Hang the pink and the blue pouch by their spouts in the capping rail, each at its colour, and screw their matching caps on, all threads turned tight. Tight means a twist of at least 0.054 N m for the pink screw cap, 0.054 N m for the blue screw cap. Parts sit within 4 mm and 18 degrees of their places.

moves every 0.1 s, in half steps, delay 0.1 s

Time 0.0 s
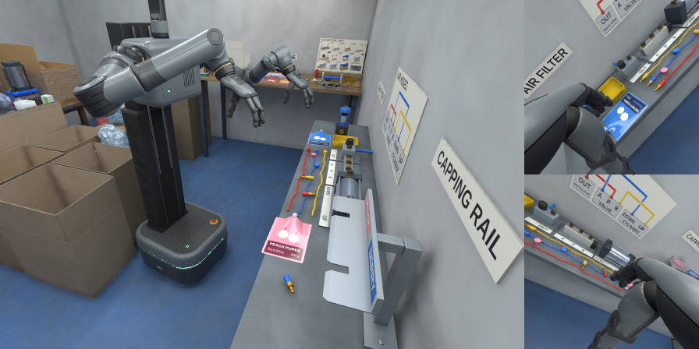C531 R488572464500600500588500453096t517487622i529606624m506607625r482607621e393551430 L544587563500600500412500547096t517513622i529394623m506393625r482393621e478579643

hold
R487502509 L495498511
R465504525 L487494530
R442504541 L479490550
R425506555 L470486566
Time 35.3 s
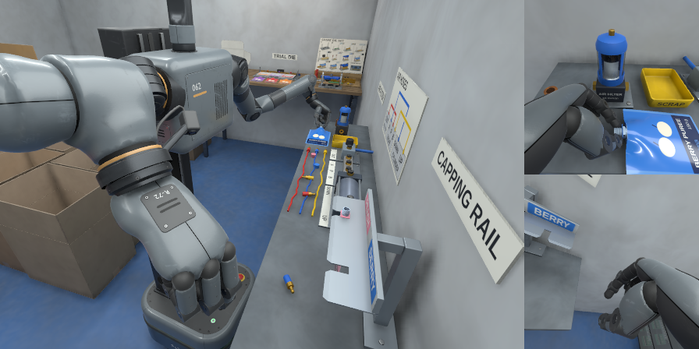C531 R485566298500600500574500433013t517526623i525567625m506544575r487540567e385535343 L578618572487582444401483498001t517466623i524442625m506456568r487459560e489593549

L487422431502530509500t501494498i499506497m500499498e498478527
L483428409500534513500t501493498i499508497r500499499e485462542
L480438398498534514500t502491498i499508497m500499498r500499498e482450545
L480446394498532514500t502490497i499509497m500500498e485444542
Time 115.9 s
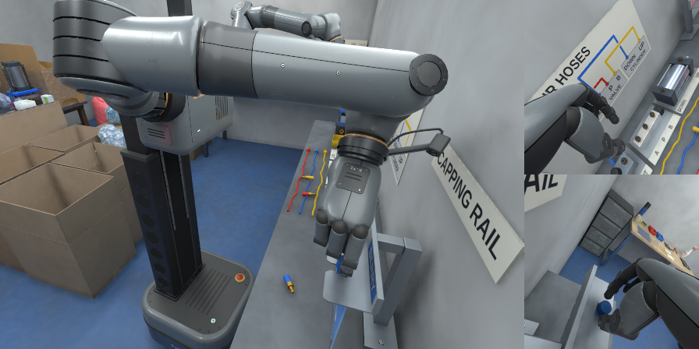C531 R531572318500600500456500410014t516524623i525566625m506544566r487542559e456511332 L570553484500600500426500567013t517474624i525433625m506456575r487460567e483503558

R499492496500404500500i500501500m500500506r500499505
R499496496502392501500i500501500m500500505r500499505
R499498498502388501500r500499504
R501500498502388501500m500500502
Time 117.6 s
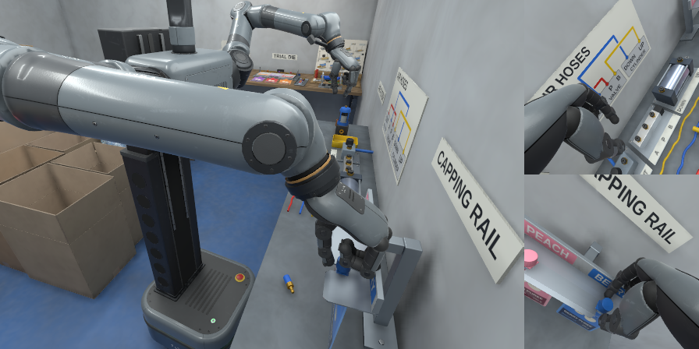C531 R531573316500600500594500466012t517526623i525566625m506544575r487541566e420517328 L570553484500600500426500567013t517474624i525433625m506456575r487460567e483503558

R504502499499508502500t500504500i499495500
R500502500500514500500t501502499i500498499
R498502499500522500500t502508498i500493498m500500498r500500499
R498502499500536500500t502514496i499488495m500500497r500500497
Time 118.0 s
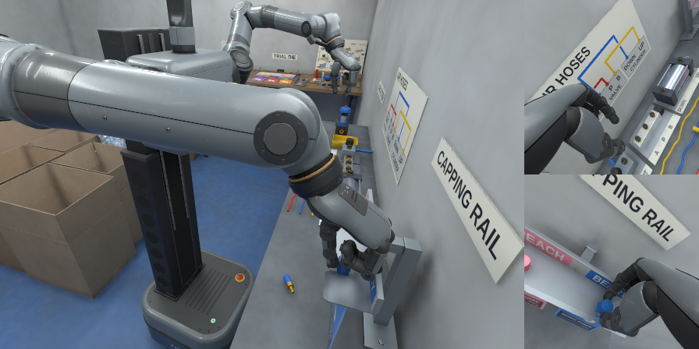C531 R532574316500600500590500457008t516528624i525561625m506544575r487541566e422517328 L570553484500600500426500567013t517474624i525433625m506456575r487460567e483503558

R499500502500550500500t502516495i499485494
R499500502500558500500t503517495m500500497r500500497
R499500502498562499500m500500497r500500497
R498500501498572499500i499486495m500500497
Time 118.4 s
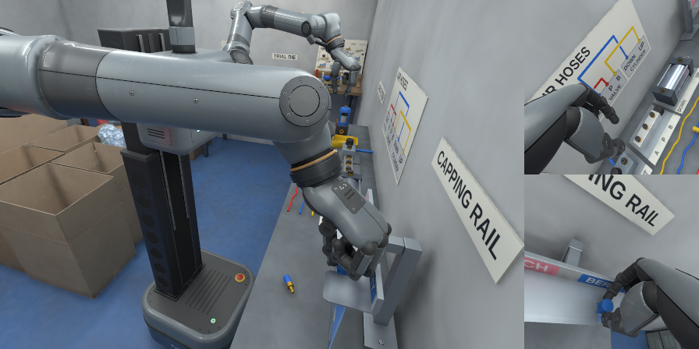C531 R531574316500600501572501430005t514531623i525560624m506544572r487541563e425516328 L570553484500600500426500567013t517474624i525433625m506456575r487460567e483503558

R498498501500582500500m500500497r500500497
R499498502499592502500
R499500504498596501500t506515496m500500497r500501497
R499500504498598499500
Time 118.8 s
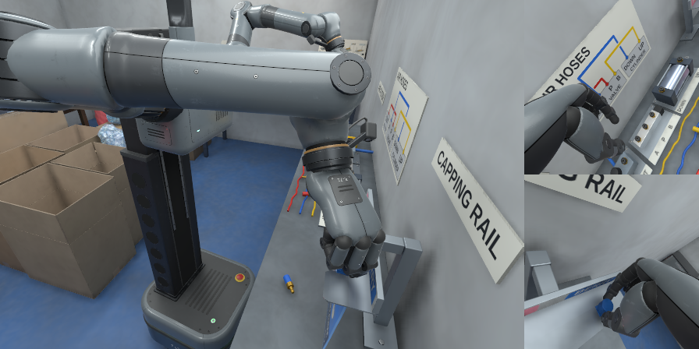C531 R531574317500600501520501402005t514531623i525560624m506544568r487541560e438514328 L570553484500600500426500567013t517474624i525433625m506456575r487460567e483503558

R501500504498598499500t506516496m500500497r500501498
R501502504499584502500
R501502502499566502500
R502500501500538500500i499485494m500501499r500501499
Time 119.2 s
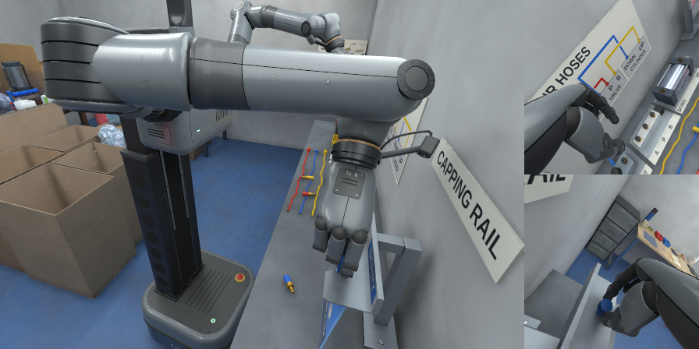C531 R530574317500600500453500412004t514531623i525559624m506544565r487542557e455515330 L570553485500600500426500567013t517474624i525433625m506456575r487460567e483503558

R500500500500514500500
hold
Rt506514496i499487495
Rt505509498i499493498m500500499
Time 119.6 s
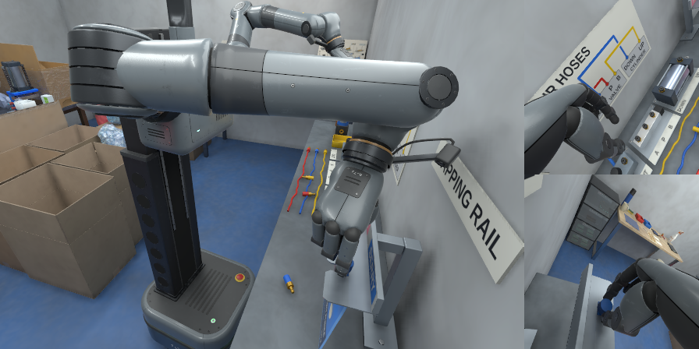C531 R530574318500600499439500421005t515531623i525559624m506545564r486543557e459516331 L570553484500600500426500567013t517474624i525433625m506456575r487460567e483503558

Rt505506499i500495499
Rt502503499i500498499m500499500
R502500499502502501500t499500500i500499500m500500501e503492505
Rt499500500i500500499e503490505
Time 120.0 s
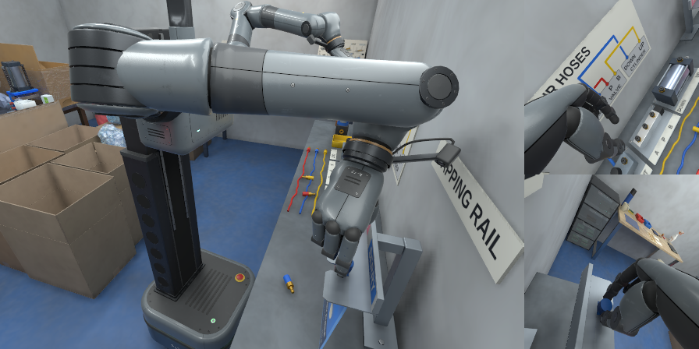C531 R530574318500600500439500421006t516530624i525561625m506545563r486543557e459516331 L570553485500600500426500567013t517474624i525433625m506456575r487460567e483503558

R501498498502498501500t499499500i500501500
R500496500500490500500t500498500i500502500e491488502
R500494500500478500500t500496500i500505500r500500501
R500488500500466500500t502496500i501505500m500499505r500499505
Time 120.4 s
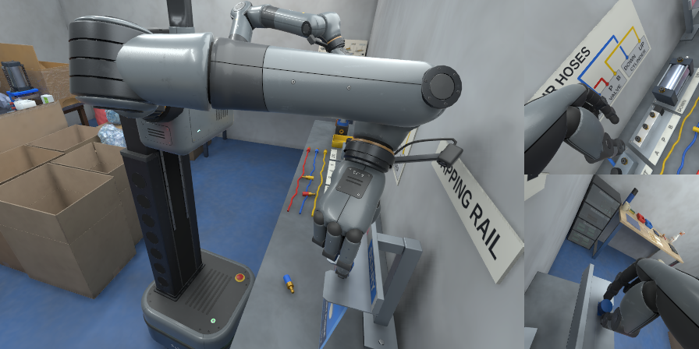C531 R531574317500600500441500420009t514528624i525562625m506545564r486543557e458514332 L570553484500600500426500567013t517474624i525433625m506456575r487460567e483503558

R499484498500454500500t502498500m500500506r500497506
R499486496502430499500i500502500m500500506r500498507
R499494496502406499500t501500500m500500506r500499505
R501496498500392500500i500501500r500500504
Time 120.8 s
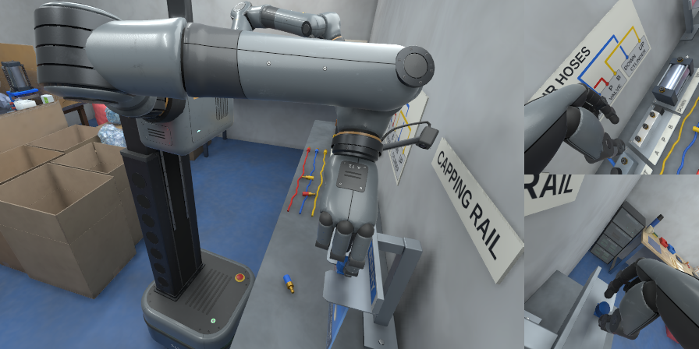C531 R531571317500600501474501403015t516525624i525567625m506544570r487540563e450512330 L570553485500600500426500567013t517474624i525433625m506456575r487460567e483504558

R501498498500388500500m500499503
R501500498502390499500m500500502
R502500499502392499500
R503504497502404499500
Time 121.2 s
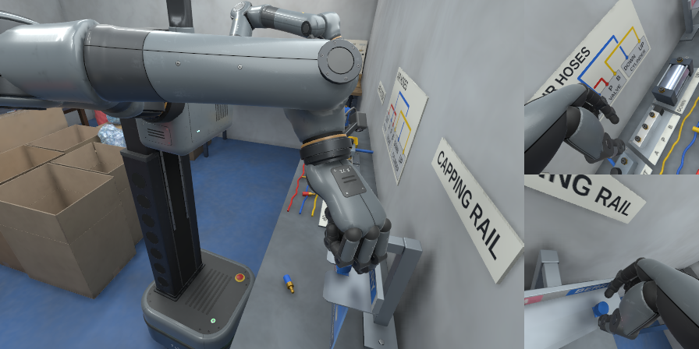C531 R531570317499600501553501415015t517525624i525568625m506544574r487540566e429514328 L570553484500600500426500567013t517474624i525433625m506456575r487460567e483504558

R503508497502418499500
R503514497501442498500
R501518498501466498500
R502518501502486499500
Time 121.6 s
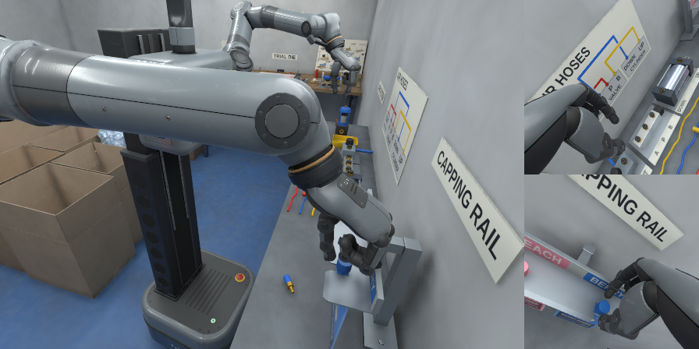C531 R532572316500600500592500460014t517525624i525566624m506544575r487540567e421517328 L570553484500600500426500567013t517474624i525433625m506456575r487460567e483504558

R502510499502496501500i500503501
hold
R502504499i500504501
R502504499502502501500t500502500i500501501
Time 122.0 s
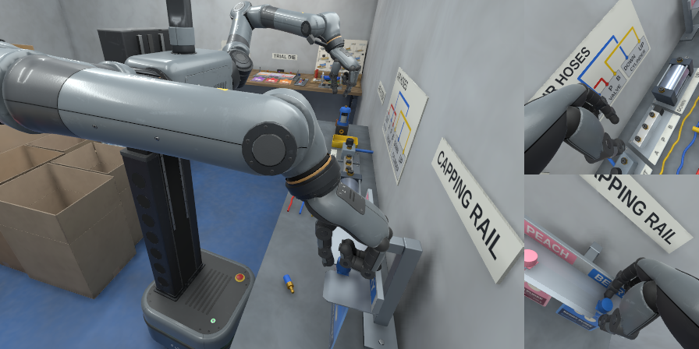C531 R531573316500600500594500467014t517525624i525566625m506544575r487540567e420518328 L570553485500600500426500567013t517474624i525433625m506456575r487460567e483504558

R504504499502504501500t500506500i499496500
R507506498501508502500i499495500
R506506500501510502500t500505500i499494500
R502504501502510501500t501501500i500499500
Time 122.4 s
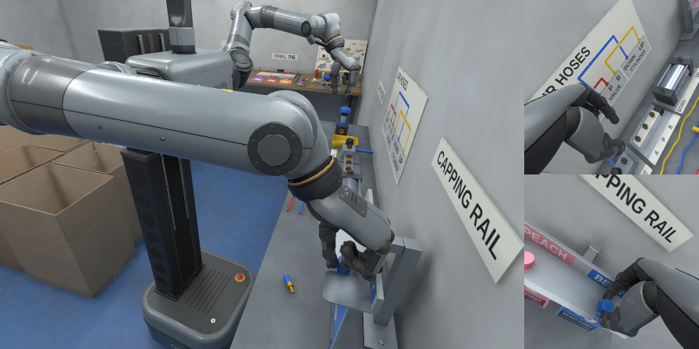C531 R532574316500600501593500464008t516528624i525561625m506544575r487540567e421518328 L570553484500600500426500567013t517474624i525433625m506456575r487460567e483504558

R500502500500514500500t502508498i500495498m500500499r500500499
R500500500499520502500t502514496i499489495m500500497r500500497
R500500500499534502500t503518494i499485494
R500500500500550500500m500500497r500500497
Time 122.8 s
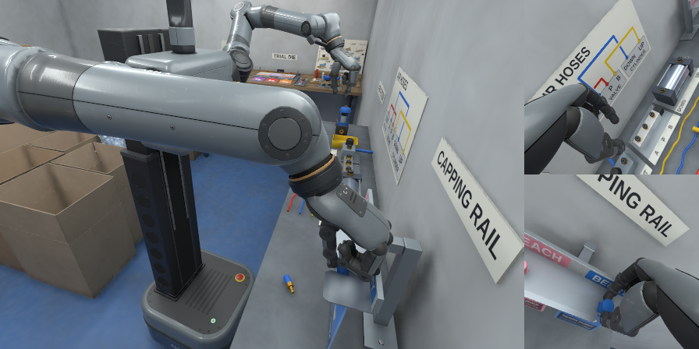C531 R532574316499600501588501452006t516530623i525560624m506544573r487540565e422518328 L570553484500600500426500567013t517474624i525433625m506456575r487460567e483504558

R498500499498558499500m500500497r500500497
R498500501498562501500t504516496m500500497r500500497
R499498502498572501500i499485494m500500497r500500497
R499500502498582501500
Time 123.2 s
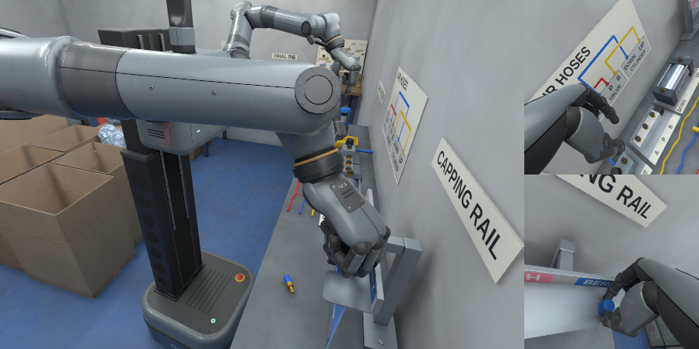C531 R531574317499600501559501419005t515530623i525560624m506544569r487540561e427516327 L570553484500600500426500567013t517474624i525433625m506456575r487460567e483504558

R498500501498590501500m500500497r500501497
R499500502498596501500
R499500504498600501500
R499500504498600501500t505516495m500500497r500501499
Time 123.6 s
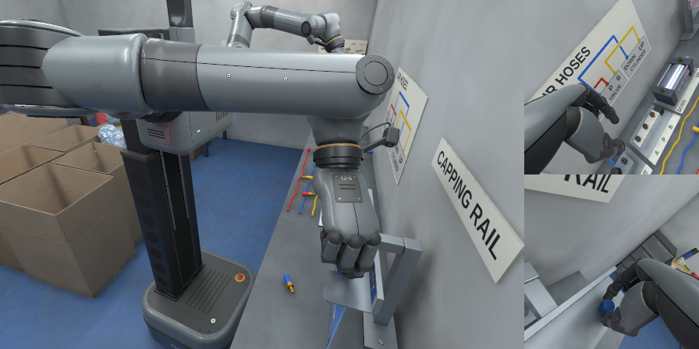C531 R531574317500600501495501400005t515530623i525560624m506544566r487541558e442516327 L570553485500600500426500567013t517474624i525433625m506456575r487460567e483504558

R499500504499586502500
R499500504499566502500
R499500502500540500500
R499500502500516500500
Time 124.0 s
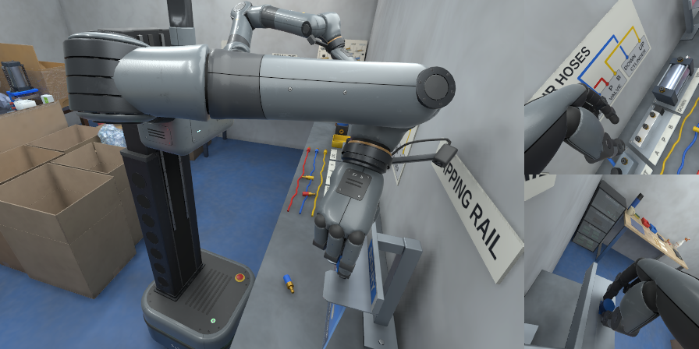C531 R531574318499600501441500419005t515531623i525560624m506544564r487542557e458518330 L570553484500600500426500567013t517474624i525433625m506456575r487460567e483504558

hold
hold
R500500500500500500500t505512497i499489496m500501499r500501499
Rt504507499i499493498
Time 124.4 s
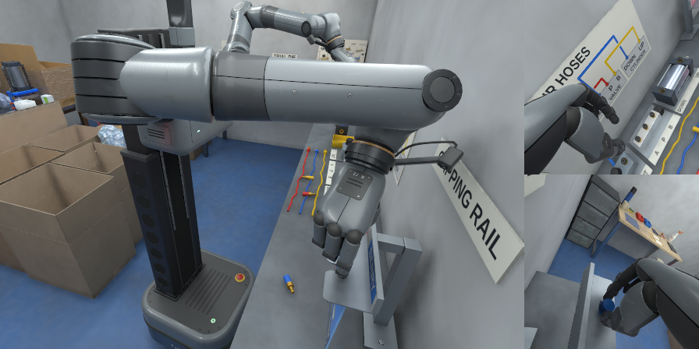C531 R531574318499600501438500421005t515531623i525560624m506544563r487542557e459518331 L570553484500600500426500567013t517474624i525433625m506456575r487460567e483504558

Rt504506499i499494498
Rt501503499i500497499m500500501
R500498500498502499500t499501500i500499500m500499501r500499501e503492503
Rt499500500i500501500e501486504
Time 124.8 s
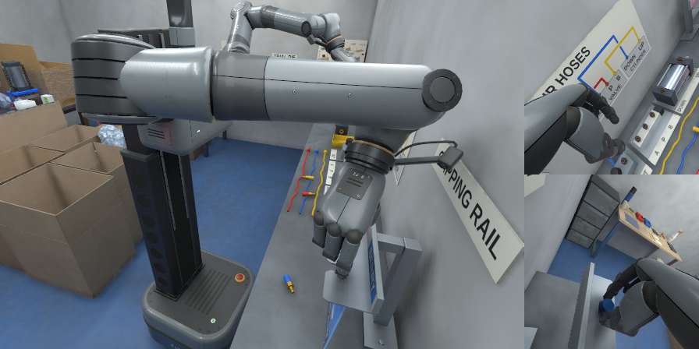C531 R531574318500600500438500422008t516529624i525561625m506545564r486543557e459518331 L570553484500600500426500567013t517474624i525433625m506456575r487460567e483503558

R500498500498498499500t499499500i500501500
R500496500500490500500t500498499i500502499
R498494499500480500500t500496499i500503499
R498488499500468500500t501496500i501505500m500499505r500499504
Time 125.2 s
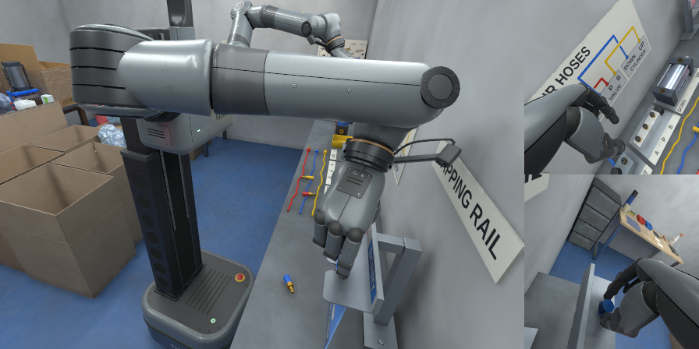C531 R531574318500600500442499419010t515527623i525563624m506544564r487542557e459516331 L570553484500600500426500567013t517474624i525433625m506456575r487460567e483503558

R499484498500456500500t501498501m500499507r500498506
R501486498502432501500m500499507r500498506
R499492498502406501500t501500500m500501506r500499505
R499496496502392501500m500501504r500500504
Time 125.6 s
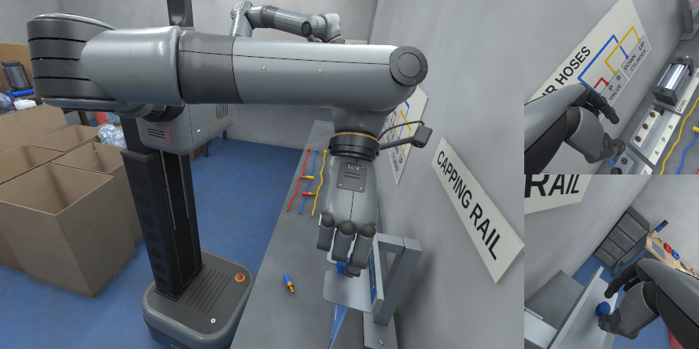C531 R531571317499600500481500402014t516525624i525567625m506543571r487540563e451514329 L570553485500600500426500567013t517474624i525433625m506456575r487460567e483503558

R499496496502390501500
R499498498502388501500
R501500498502386499500m500500501
R502504499502398499500
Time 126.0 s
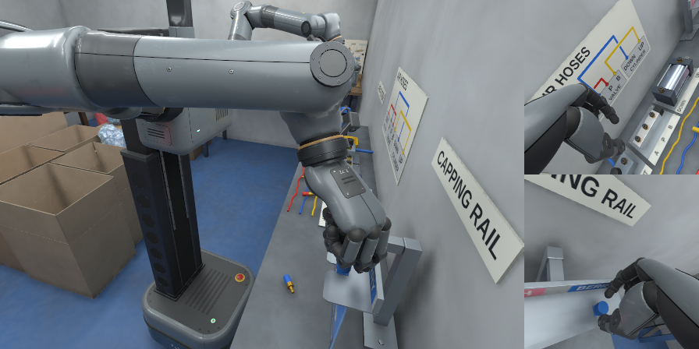C531 R531571317499600500560501420015t517524623i525567625m506544574r487540567e430515327 L570553484500600500426500567013t517474624i525433625m506456575r487460567e483503558

R503506497502416499500
R503512497502442499500
R503518497502468499500
R502516499501484498500
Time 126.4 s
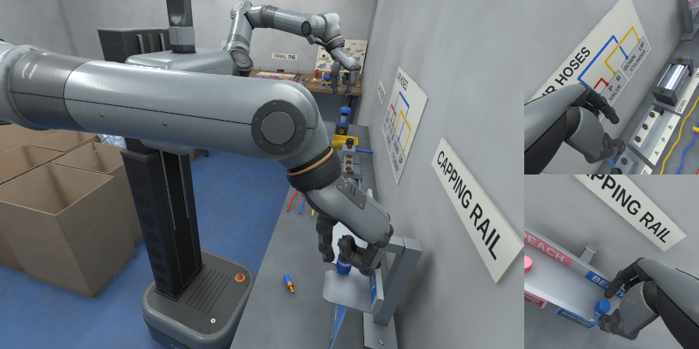C531 R531572316499600499593500463014t517524623i525566624m506544575r487540567e421518328 L570553484500600500426500567013t517474624i525433625m506456575r487460567e483503558

Ri500503501
R502504501502500501500
Ri500504501
Rt500501500i500501500
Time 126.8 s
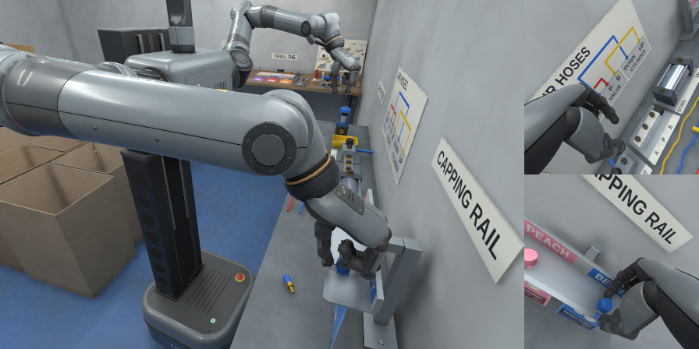C531 R531574316500600500594500467014t517525623i525566625m506544575r487540567e420519328 L570553484500600500426500567013t517474624i525433625m506456575r487460567e483503557

R504502499502504501500t500505500i500495500
R506504500501508502500
R504504499501510502500t500505500i500496500
R502502501500508500500t501500500i500499500
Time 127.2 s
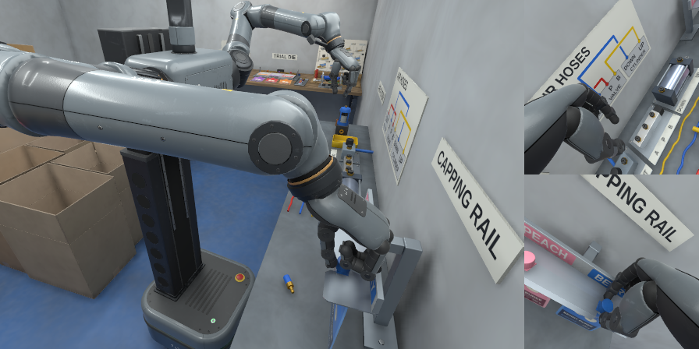C531 R532574316500600501593501463008t516528624i525561625m506544575r487540567e421519327 L570553484500600500426500567013t517474624i525433625m506456575r487460567e483503558

R500502500500512500500t501507498i500495498m500500499r500500499
R498500499500520500500t502513496i499489496m500500497r500500497
R498500499499536502500t502516495i499485494
R498500499499550502500m500500497r500500497
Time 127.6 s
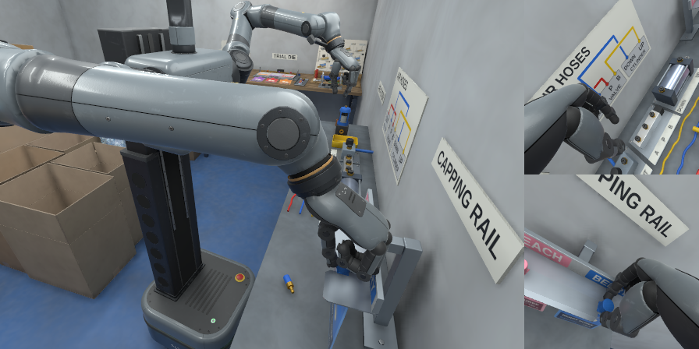C531 R532574316499600501585501448006t516530623i525560624m506544572r487540564e422518327 L570553484500600500426500567013t517474624i525433625m506456575r487460567e483503558

R498500501498558499500i499485494m500500497r500500497
R498500501498562499500m500500497r500500497
R498498501498570501500m500500497r500500497
R499500502498582501500
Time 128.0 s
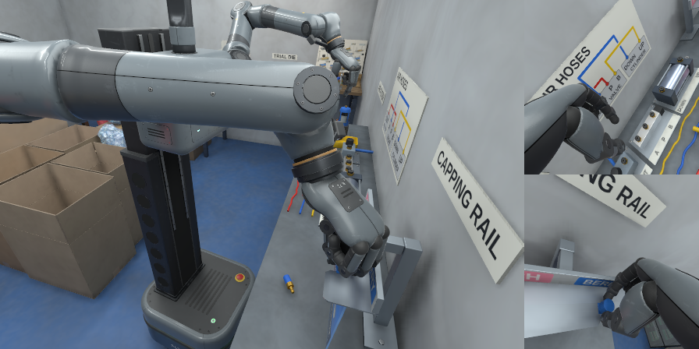C531 R531574317500600501559501419005t515531623i525560624m506544569r487540561e426517327 L570553485500600500426500567013t517474624i525433625m506456575r487460567e483503558

R499500502498590499500m500500497r500501497
R499500504498596499500
R499500504499598502500
R499500504499598502500t505514496i499486495m500500497r500501499
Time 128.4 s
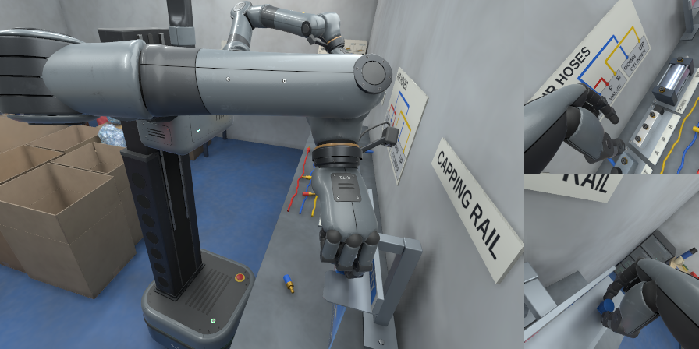C531 R531574317500600500486500401005t515530623i525560624m506544566r487541558e447518327 L570553485500600500426500567013t517474624i525433625m506456575r487460567e483503558

R499500504498586501500
R499500504498568499500
R499500502500540500500m500501499r500501499
R499500502500516500500
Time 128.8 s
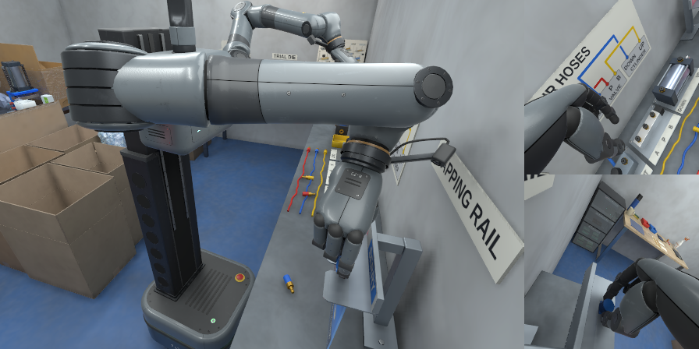C531 R531574318500600500441500419005t515530623i525560624m506544564r487542557e457520329 L570553484500600500426500567013t517474624i525433625m506456575r487460567e483503558

hold
hold
hold
hold
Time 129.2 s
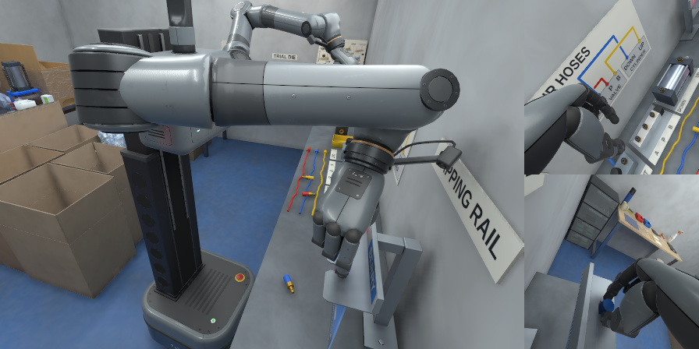C531 R531574318500600500438500421006t516530623i525560624m506545563r486543557e459520330 L570553484500600500426500567013t517474624i525433625m506456575r487460567e483503558

R500498500t504513497i499487495
R500498500502502501500t502506499i500494498e501488504
Rt500499500i500501500
R500496500500498500500
R500494500500486500500t500499500i500502500e491484502
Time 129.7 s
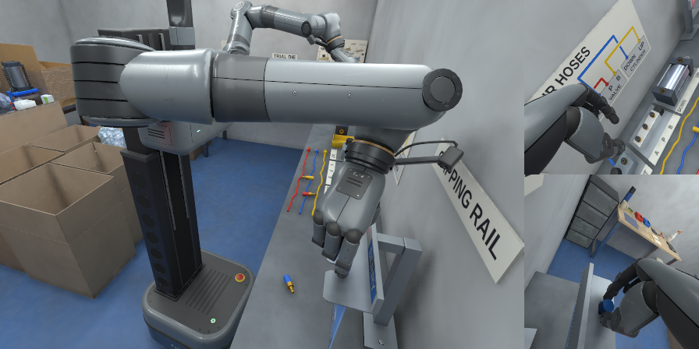C531 R531574318499600501438500422007t515529623i525561625m506545563r486543557e459519330 L570553484500600500426500567013t517474624i525433625m506456575r487460567e483503558

R500492500500474500500t500498500i500502500e480472503
R498486499500464500500t500497500i500503500
R499484498500452500500
R499488496502424499500t501499500i500503500m500499505r500499504
